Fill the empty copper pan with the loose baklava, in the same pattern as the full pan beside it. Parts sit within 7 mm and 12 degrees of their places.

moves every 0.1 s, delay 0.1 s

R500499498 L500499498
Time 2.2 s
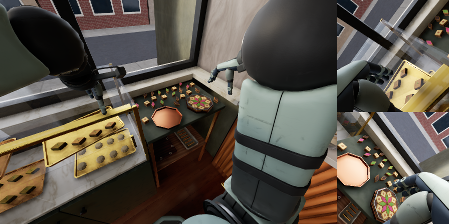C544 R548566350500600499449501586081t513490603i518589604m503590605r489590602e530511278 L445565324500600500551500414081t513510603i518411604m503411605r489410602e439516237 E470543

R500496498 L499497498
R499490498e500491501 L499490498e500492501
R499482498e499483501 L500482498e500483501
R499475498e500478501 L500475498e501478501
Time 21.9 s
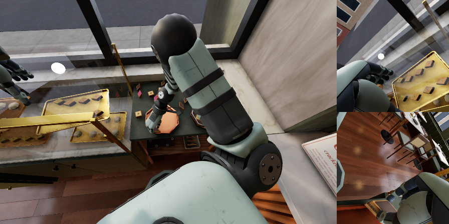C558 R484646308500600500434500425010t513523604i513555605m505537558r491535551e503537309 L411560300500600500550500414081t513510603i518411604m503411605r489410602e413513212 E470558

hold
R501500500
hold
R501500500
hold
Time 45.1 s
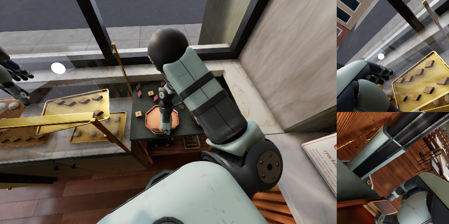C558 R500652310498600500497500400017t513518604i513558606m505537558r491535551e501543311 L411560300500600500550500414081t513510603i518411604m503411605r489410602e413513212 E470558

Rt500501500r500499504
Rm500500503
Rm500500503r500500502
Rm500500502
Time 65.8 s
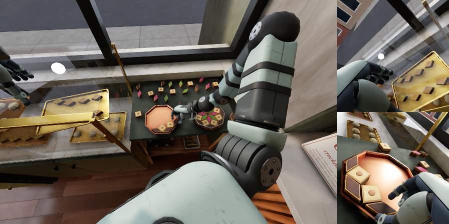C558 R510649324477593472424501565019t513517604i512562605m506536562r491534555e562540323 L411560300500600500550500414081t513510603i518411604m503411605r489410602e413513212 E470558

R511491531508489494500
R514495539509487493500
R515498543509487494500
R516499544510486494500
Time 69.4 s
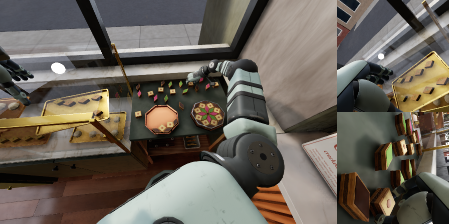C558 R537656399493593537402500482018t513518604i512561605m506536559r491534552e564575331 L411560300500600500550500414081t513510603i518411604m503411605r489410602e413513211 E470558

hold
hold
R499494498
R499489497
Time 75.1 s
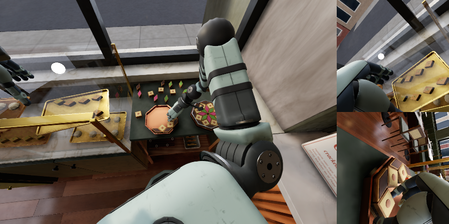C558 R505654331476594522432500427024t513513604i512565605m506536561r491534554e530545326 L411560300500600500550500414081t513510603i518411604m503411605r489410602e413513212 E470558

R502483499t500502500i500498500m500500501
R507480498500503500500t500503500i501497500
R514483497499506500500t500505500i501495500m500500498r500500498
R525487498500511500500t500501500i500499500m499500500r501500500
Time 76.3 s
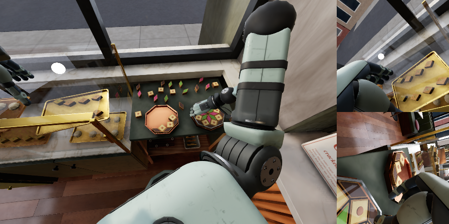C558 R539644332489594532405499470021t513516604i513562605m505536562r492534555e557536322 L411560300500600500550500414081t513510603i518411604m503411605r489410602e413513212 E470558

R546500499501520500500
R545499499501519500500
R545500499501520500500
R545501499501520499500
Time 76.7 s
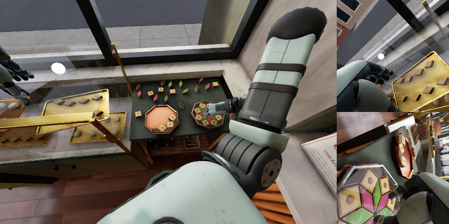C558 R558644332499593535400499498021t513516604i512562605m505536562r492534555e570538318 L411560300500600500550500414081t513510603i518411604m503411605r489410602e413513212 E470558

R545502499501520499500
R544504499501520500500
R540506499501520500500
R534507499500520499500
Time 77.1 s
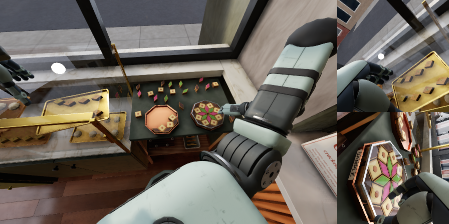C558 R578646332509593535404499527021t513516604i512562605m505536562r492534555e581541314 L411560300500600500550500414081t513510603i518411604m503411605r489410602e413513212 E470558

R526507499500519499500
R517506499501516499500
R510504499501511499500
R504501499501506500500
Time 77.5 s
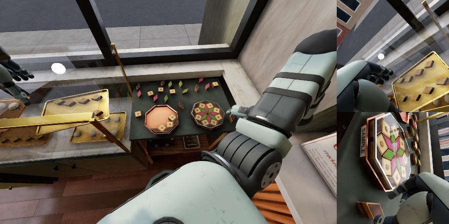C558 R590649333519593532415500552021t513516604i512562605m505536562r492534555e587545312 L411560300500600500550500414081t513510603i518411604m503411605r489410602e412513212 E470558

R501499499500502500500
R500499499
hold
R500500499
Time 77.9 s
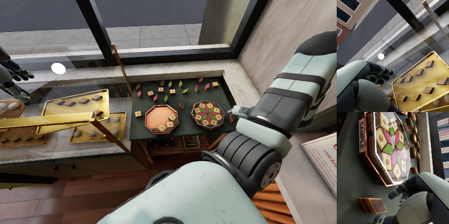C558 R591649333521593531417500556021t513516604i512562605m505536562r492534555e588545312 L411560300500600500550500414081t513510603i518411604m503411605r489410602e412513212 E470558

R500505498
R500510498t500502500i500498500
R500509499t500505500i500495500
R500506499t500505500i500495500
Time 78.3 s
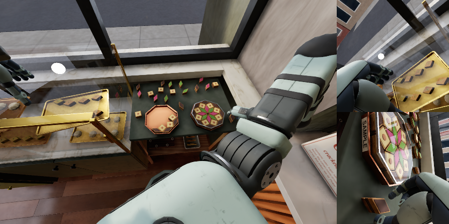C558 R591652333521593531417500556020t513516604i513562605m505536562r492534555e589547312 L411560300500600500550500414081t513510603i518411604m503411605r489410602e413513212 E470558

Rt500505500i500495500
Rt500504500i500495500
Rt500504500i500495500
Rt500504500
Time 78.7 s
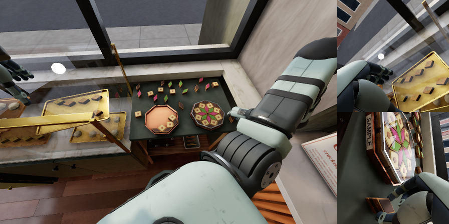C558 R591653333521593531417500556012t513522605i513556606m505536562r492534555e590548312 L411560300500600500550500414081t513510603i518411604m503411605r489410602e412513212 E470558

Rt500503499i501496499
R500495498t500504499i501496499m500500498r500500498
R499490499t500506499i501493499
R497483499m500500497r500500497
R493479499501498500500
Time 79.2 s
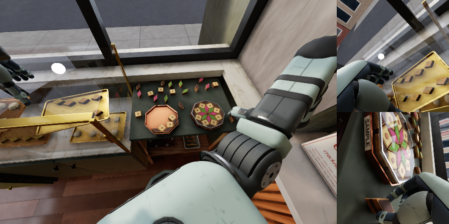C558 R591652333521593531417500556010t513523605i513555606m506536561r492534554e589547312 L411560300500600500550500414081t513510603i518411604m503411605r489410602e412513212 E470558

R485479499501494500500
R476482500500491500500m500501498r500501498
R464488501500490500500
R455494502500489500500
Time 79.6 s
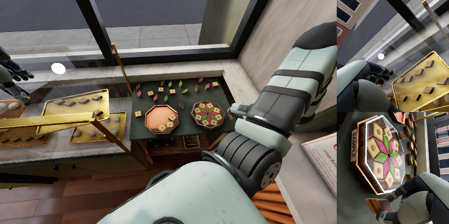C558 R585644333519593533414500550010t513523605i513554606m506536558r492534552e582540313 L411560300500600500550500414081t513510603i518411604m503411605r489410602e412513212 E470558

R449498502500489500500
R446499503500489500500
R445498503500489500500
R445498503500489500500
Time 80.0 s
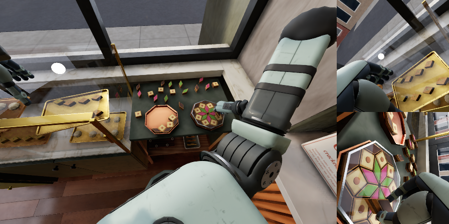C558 R565643334513593535407500536010t513523605i513554606m506537557r492535551e573536316 L411560300500600500550500414081t513510603i518411604m503411605r489410602e413513212 E470558

R445498503500489500500
R445499503500489500500
R446499503501489500500
R445499503501489501500
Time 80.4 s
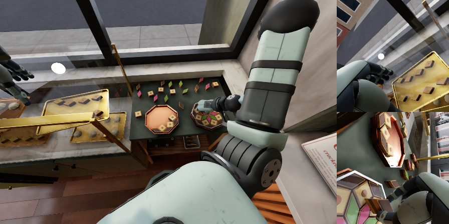C558 R542642336508593536402500521010t513523605i513554606m506537557r492535551e559534319 L411560300500600500550500414081t513510603i518411604m503411605r489410602e413513212 E470558

R447499503500489501500
R450501503500489500500
R458504502500489500500
R467505501500489500500
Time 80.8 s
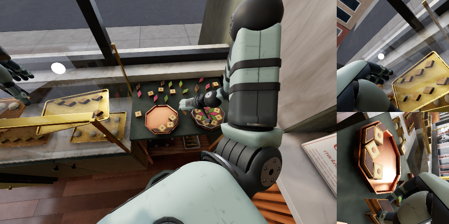C558 R519643337502593537400500505010t513523605i513554606m506537557r492535551e543533321 L411560300500600500550500414081t513510603i518411604m503411605r489410602e413513212 E470558

R479505501500491500500
R488504501501494501500
R495502500500497501500
Rt501506498
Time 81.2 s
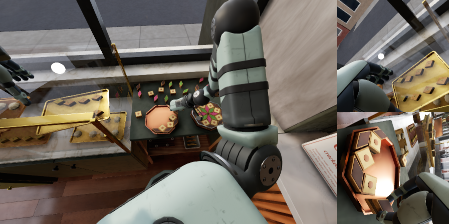C558 R509645338497593537400500492010t513523605i513554606m506537557r492535551e536535322 L411560300500600500550500414081t513510603i518411604m503411605r489410602e413513212 E470558

hold
hold
R500501499500500501500
R500503500500500502500
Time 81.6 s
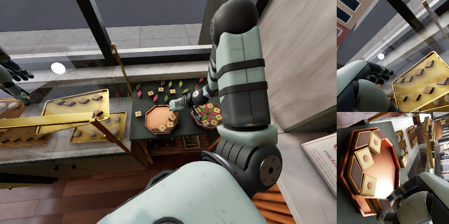C558 R508646338496593537400500491010t513523604i513554606m506537557r492535551e535535322 L411560300500600500550500414081t513510603i518411604m503411605r489410602e413513212 E470558

R499506500
R499508500500499500500
R499510499
R500510498
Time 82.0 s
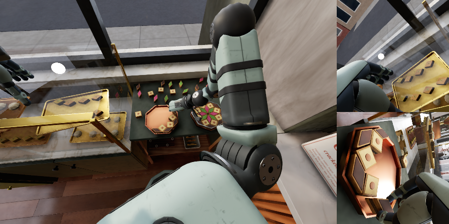C558 R508648339495593537400498490010t513523604i513554606m506537557r492535551e536538324 L411560300500600500550500414081t513510603i518411604m503411605r489410602e413513212 E470558

R501508498500502500500
R503506497500504500500
R503504497
R501502498500502500500t501504500i500496499
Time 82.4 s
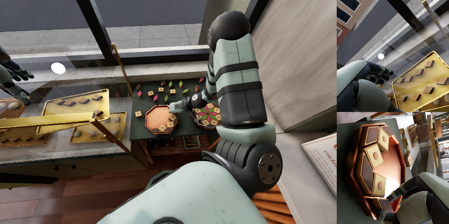C558 R508652338496593537400499493010t513523604i513554606m506537557r492535551e536542326 L411560300500600500550500414081t513510603i518411604m503411605r489410602e413513212 E470558

Rt500501500i500499500
Rt500499500i500501500
R501499498
Ri500501500
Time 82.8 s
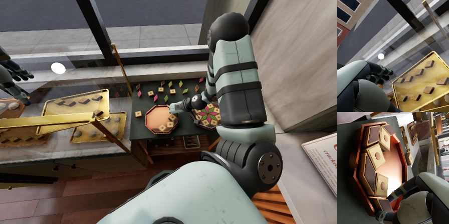C558 R508653338497593537400499494012t513522605i513555606m506537557r492535551e536542326 L411560300500600500550500414081t513510603i518411604m503411605r489410602e413513212 E470558

Rt500499500i500501500
Rt500497500i500503500
Rt500495500i500506499m500500501r500500501
Ri500505499m500500502r500499503
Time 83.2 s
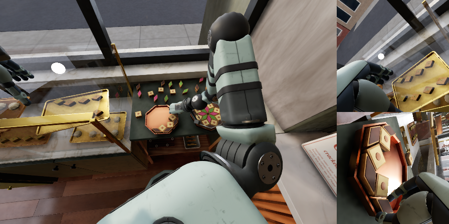C558 R508653338497593537400499494014t513521605i513557606m506537557r492535551e536542326 L411560300500600500550500414081t513510603i518411604m503411605r489410602e413513212 E470558

Rt500498500i500503499r500499504
Rt500501500i500500499m500499504
Ri500499500r500500502
hold
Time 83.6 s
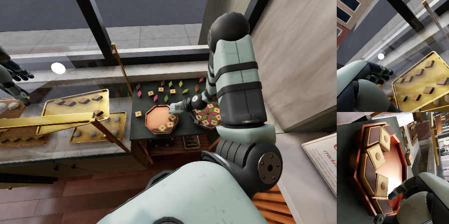C558 R508653338497593536400499494019t513517605i513561605m506537560r492534554e537542326 L411560300500600500550500414081t513510603i518411604m503411605r489410602e413513212 E470558

hold
R500494499
R501489500t500498500i500502500
R505485503500503500500t500494500i500505500
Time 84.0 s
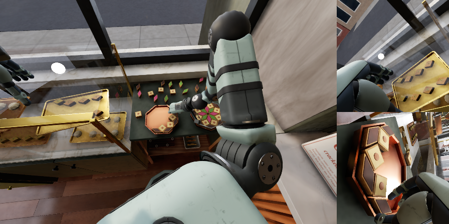C558 R508651338497593536400499494017t513518605i513560605m506536562r492534555e536541326 L411560300500600500550500414081t513510603i518411604m503411605r489410602e413513212 E470558

R511484507499506500500t500493500i500507500
R518486514498510500500e504487492
R524490520496514500500e506491494
R529494525496517501500e510495497
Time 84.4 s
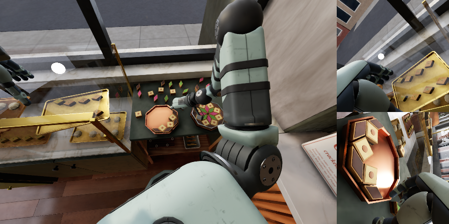C558 R514645342501594534400499505027t513512605i513567605m506536562r492534555e538535322 L411560300500600500550500414081t513510603i518411604m503411605r489410602e413513212 E470558

R533496527496518501500e513498500
R535498528496518501500
R535498528495519501500
R534499527495519502500
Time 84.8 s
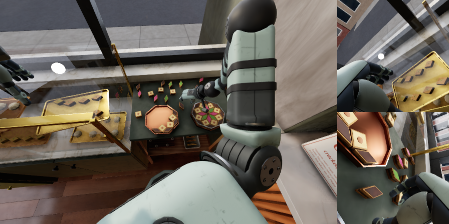C558 R528644354507596527405499531028t513511605i513567605m506536562r492534555e543534322 L411560300500600500550500414081t513510603i518411604m503411605r489410602e413513212 E470558

R534499527496518502500
R534499528496518502500
R535499528496519502500
R535499528497519502500
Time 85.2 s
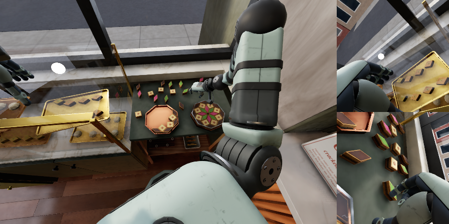C558 R542644366510598518416499555028t513511605i513567605m506536562r492534555e550536322 L411560300500600500550500414081t513510603i518411604m503411605r489410602e413513212 E470558

R535499528497519503500
R534499528497518504500
R534499527497518504500
R534499527497519503500
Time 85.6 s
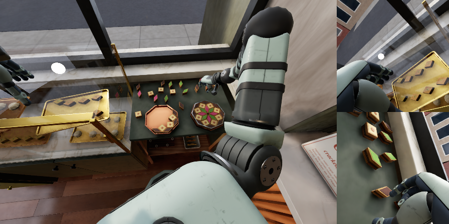C558 R556644378509599510434499575028t513511605i513567605m506536562r492534555e557539323 L411560300500600500550500414081t513510603i518411604m503411605r489410602e413513212 E470558

R534500527498519503500
R533503527498519504500
R532506525498519504500
R528507520499518504500
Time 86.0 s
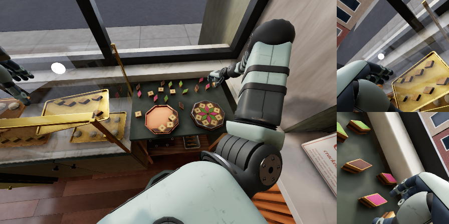C558 R571646390506600503457500590028t513511605i513567605m506536562r492534555e564545325 L411560300500600500550500414081t513510603i518411604m503411605r489410602e413513212 E470558

R521506516499518504500
R514504510500515504500
R508502505500510503500
R503500501500505501500
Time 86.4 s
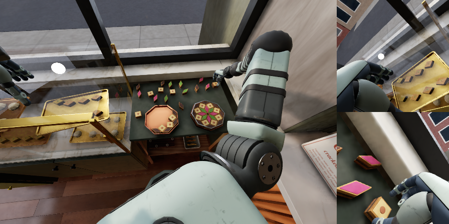C558 R578649396500600500479500598028t513511605i513567605m506536562r492534555e568551326 L411560300500600500550500414081t513510603i518411604m503411605r489410602e412513211 E470558

R500500499500502500500
R499499499
hold
R500501499
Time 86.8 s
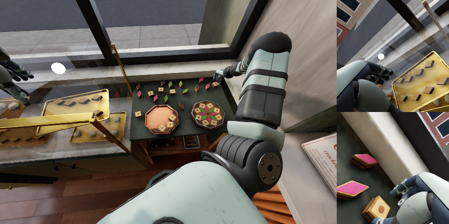C558 R579649397500600500482500598028t513511605i513567605m506536562r492534555e569552326 L411560300500600500550500414081t513510603i518411604m503411605r489410602e413513212 E470558

R499509499
R498517499500499500500t500503500i500498500
R498515499t500506500i500495500
R498508499
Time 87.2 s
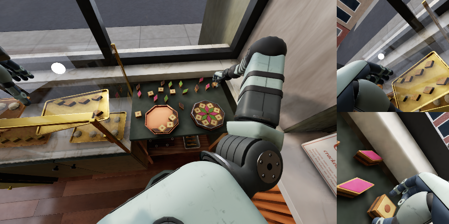C558 R578654397500600500482500598026t513512605i513567605m506536562r492534555e569556327 L411560300500600500550500414081t513510603i518411604m503411605r489410602e413513212 E470558

R499502499t500505500i500495500
Rt500504500i500495500
Rt500504500i500495500
Rt500502500i500498500
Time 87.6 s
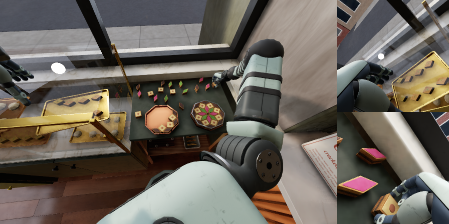C558 R578656397500600500481500598019t513517605i513562606m506536562r492534555e569557328 L411560300500600500550500414081t513510603i518411604m503411605r489410602e413513211 E470558

R500498498t500504499i500496499m500500498r500500499
R500495498t500506499i501494499r500500498
R499490498m500500497
R497483497r500500498
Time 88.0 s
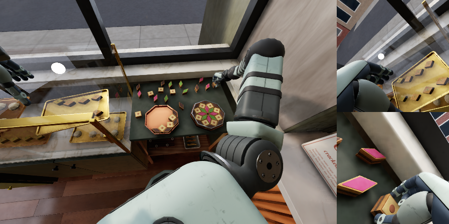C558 R578655397500600500482500598018t513518605i513561605m506536560r492534554e569557327 L411560300500600500550500414081t513510603i518411604m503411605r489410602e413513211 E470558

R493478494
R486478489500501500500i500495499m500501498r500501498
R478481484
R469486478500502500500
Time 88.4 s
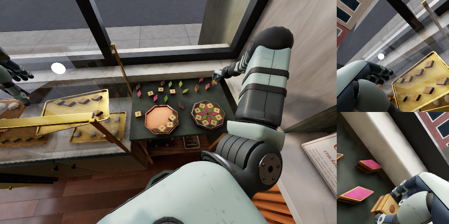C558 R574647394500600500482500598018t513518605i513561605m506537558r492535552e566549325 L411560300500600500550500414081t513510603i518411604m503411605r489410602e412513211 E470558

R461490472
R456493469500502500500
R453494467
R452496466500501500500
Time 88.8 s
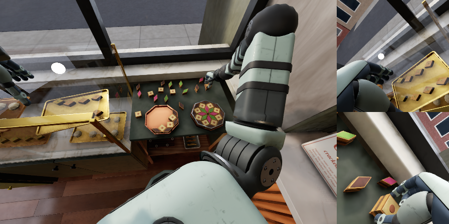C558 R558643383500600500485500599018t513518605i513560605m506537557r492535551e557538322 L411560300500600500550500414081t513510603i518411604m503411605r489410602e413513212 E470558

R452498466500502500500
R453499466
R454499467500501500500
R453499467500502500500
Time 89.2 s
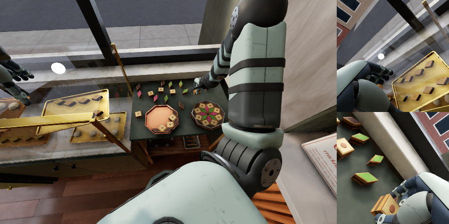C558 R539643369500600500488500599018t513518605i513560605m506537557r492535551e544530319 L411560300500600500550500414081t513510603i518411604m503411605r489410602e413513212 E470558

R453499467
R453499466500502500500
R453499467
R454501468500502501500
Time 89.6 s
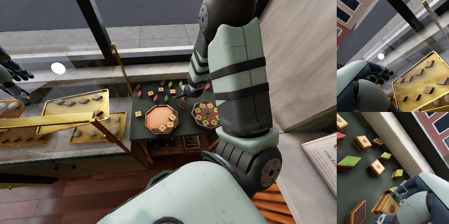C558 R519643355500600500490500600018t513518605i513560605m506537557r492535551e526527313 L411560300500600500550500414081t513510603i518411604m503411605r489410602e413513212 E470558

R457502470
R464504474500502500500
R473506480500502500500e477508489
R482506486500502501500e492507500
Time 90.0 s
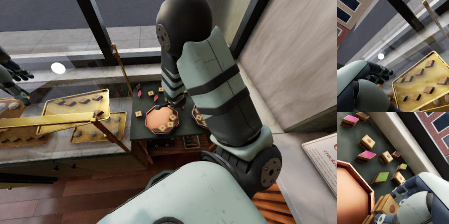C558 R503644344501600500493500600018t513518605i513560605m506537557r492535551e507528303 L411560300500600500550500414081t513510603i518411604m503411605r489410602e413513212 E470558

R490504492e498505503
R496502497e499503502
Re500502502
hold
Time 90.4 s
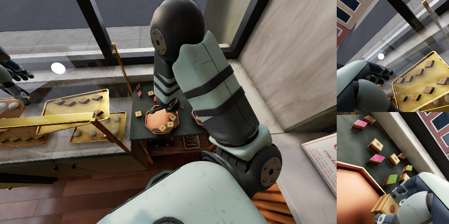C558 R499646341500600500494500600018t513518605i513560605m506537557r492535551e504530303 L411560300500600500550500414081t513510603i518411604m503411605r489410602e413513212 E470558

hold
hold
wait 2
R502500500
hold
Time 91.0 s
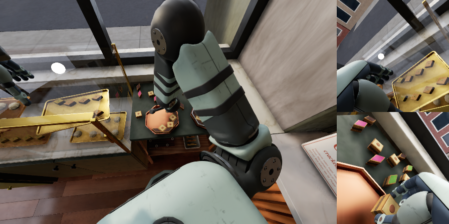C558 R499646341500600500494500600018t513518605i513560605m506537557r492535551e505530303 L411560300500600500550500414081t513510603i518411604m503411605r489410602e413513212 E470558

hold
R501499499
hold
R501500498500500498500
R501501496500500496500e497503499
R501502495500500495500e499504503
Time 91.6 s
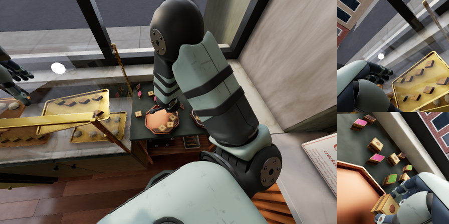C558 R499646341502600500494500600018t513518605i513560605m506537557r492535551e504530303 L411560300500600500550500414081t513510603i518411604m503411605r489410602e413513212 E470558

R501504497e502505507
R501506499e501507508
R502509499
R501509499
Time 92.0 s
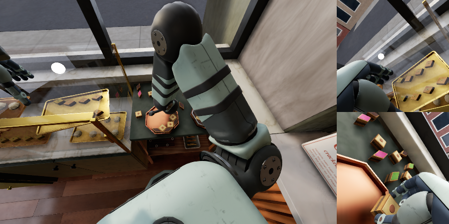C558 R499648340505600500494501600018t513518605i513560605m506537557r492535551e504532305 L411560300501600500550500414081t513510603i518411604m503411605r489410602e413513212 E470558

R501511499
R501510500
R502508500
R503505500
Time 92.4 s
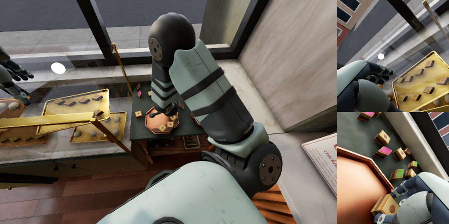C558 R500653340505600500494501600018t513518605i513560605m506537557r492535551e502536307 L411560300501600500550500414081t513510603i518411604m503411605r489410602e413513212 E470558

R503503500
Rt500503500i500498500
Rt500501500i500499500
R501500499500499500500t500499500i500501500
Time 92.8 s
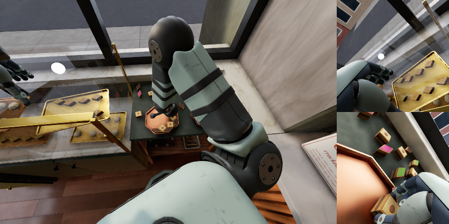C558 R500654340505600500494500600019t513518605i512561605m506537557r492535551e502538308 L411560300500600500550500414081t513510603i518411604m503411605r489410602e413513212 E470558

hold
Rt500499500i500501500
R501499499t500498500i500501500
Rt500496500i500504500
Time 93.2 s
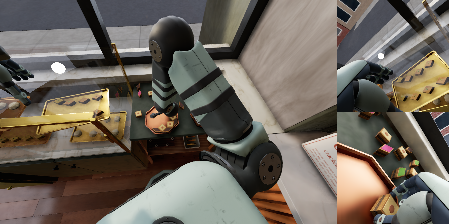C558 R500654340505600500493501600021t513516605i512562605m506537557r492535551e502538308 L411560300500600500550500414081t513510603i518411604m503411605r489410602e413513212 E470558

Ri500503500
Rt500498500m500500502r500499502
Rm500499504r500499503
Rr500499503
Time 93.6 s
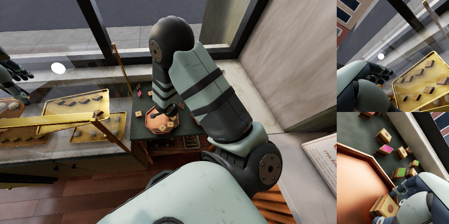C558 R500654340505600500493501600025t512513605i512565606m506537558r492534552e502538308 L411560300500600500550500414081t513510603i518411604m503411605r489410602e413513212 E470558

Rm500500503r500500502
hold
Rr500500501
hold
R501495499
R501487499
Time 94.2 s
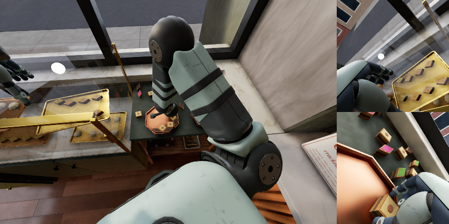C558 R500654340505600500493501600025t512513605i512565606m506537562r492534555e502538308 L411560300500600500550500414081t513510603i518411604m503411605r489410602e413513212 E470558

R504482502500499500500t500502500i500498500
R510481507500497500500t501506499i501495499m500500499r500500499
R518485515500493501500t500502500i500498500m500500501r500500501
R527490524500488501500t500503500i500497500m499500500r500500501
